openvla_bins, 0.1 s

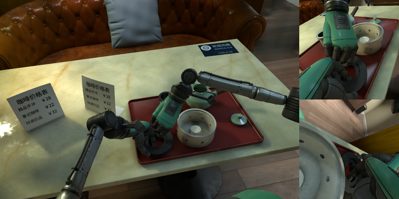R 42 113 800, -27 57 78, -42 65 -63, 15, tips 16 25 124, 15 65 125, 7 45 63, -10 42 56, -22 42 51. L 3 162 749, 36 82 44, -45 56 -69, 15, tips 15 -25 125, 16 -65 126, 7 -45 63, -10 -42 56, -22 -41 51. Base. Camera 651, -4 -74 -67

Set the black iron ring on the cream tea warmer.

129 122 123 128 130 129 1 128 128 128 128 128 128 128 128 128 128 128 128 128 128 128 128 122 123 128 130 129 1 128 129 129 128 128 128 128 128 128 128 128 128 128 128 128 128 128 128
